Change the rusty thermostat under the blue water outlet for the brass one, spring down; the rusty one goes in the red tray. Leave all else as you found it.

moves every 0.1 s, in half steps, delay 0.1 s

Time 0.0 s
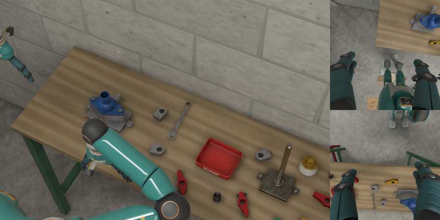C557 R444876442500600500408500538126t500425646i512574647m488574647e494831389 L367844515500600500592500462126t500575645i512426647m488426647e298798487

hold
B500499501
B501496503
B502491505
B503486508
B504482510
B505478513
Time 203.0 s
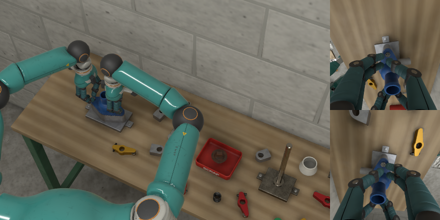C557 R449895516497600502492501400004t500489646i512509647m488510647e506846466 L424894525503600498565499576003t500510645i512491646m488491646e365825479

R498524505504402498500e498502501
R500516500502480499500
R506518499498564501500
R510518502496606502500
R510516502494618502500
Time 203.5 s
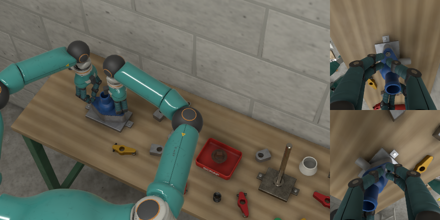C557 R449898517496600502510502401003t500489646i512509646m488508645e506847466 L424893525503600498565499576003t500510645i512491646m488491646e365825479

R510514498494620502500m500504503e510508498
R508510494496620502500i500502501e512504497
R508506492496618502500e509506496
R506502493496600502500i500505502m500503503e507504497
R504494498497520499500m500503502
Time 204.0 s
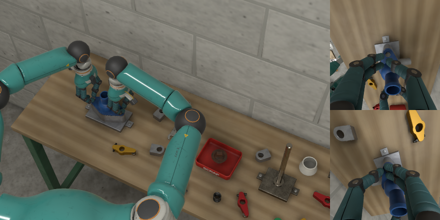C557 R451899516497600502417498444002t500489646i512506645m488510647e509848465 L424893525503600498565499576003t500510645i512491646m488491646e365825480

R499488503501438497500i500506503
R495488504503398497500i500505502
R493494505503386497500i500501500m500499500
R493500503503382497500i500498499m500498499
R491502504506382498500e494492502
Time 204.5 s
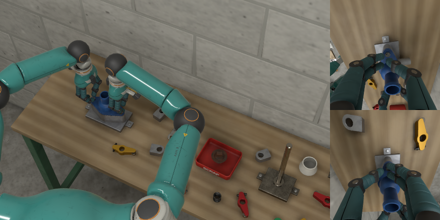C557 R450897517497600501470500404005t500489646i512511647m488511648e506847466 L424893525503600498565499576003t500510645i512491646m488491646e365825480

R492510501506386498500e496494502
R493516499504404498500
R497516499500480500500
R504518500496564502500
R507518501496606502500m500502501
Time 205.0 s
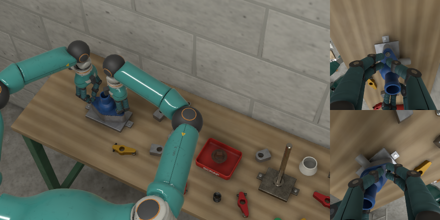C557 R449898517497600502537503407003t500489646i512510647m488508646e506847466 L424893525503600498565499576003t500510645i512491646m488491646e365825480

R509516501496618502500
R509516501496620502500m500502502e509508496
R508516499496620502500e509504496
R509512496496618502500m500501503e509506496
R507502495496600502500e507506497
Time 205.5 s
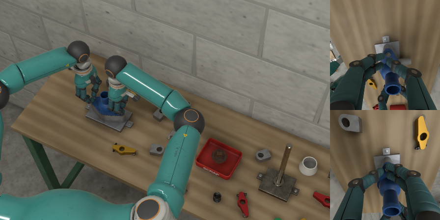C557 R451899516497600502431499428003t500489646i512508646m488510646e508848465 L424894525503600498565500576003t500510645i512491646m488491646e365825480

R504494500498522501500i500502501e502498499
R499486503501438497500
R487476495503396497500i500502501
R476474484504394498500i500501500m500498499
R481482486504434498500
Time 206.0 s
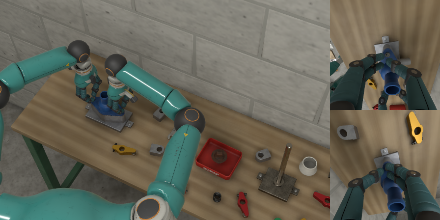C557 R449895515497600501450500413004t500489646i512510647m488511648e507846465 L424894525503600498565500576003t500510645i512491646m488491646e365825480

R493494494502476499500m500499499
hold
Ri500499500
hold
hold
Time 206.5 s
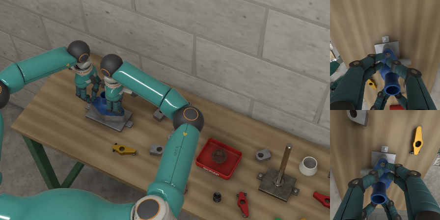C557 R448893514497600502468501405003t500489646i512509647m488509647e507846465 L424894525503600498565500576003t500510645i512491646m488491646e365825480

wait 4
R508512514500482500500
R517524525502468499500
R512530519502476499500
R504528505500494500500
R502518499500516500500
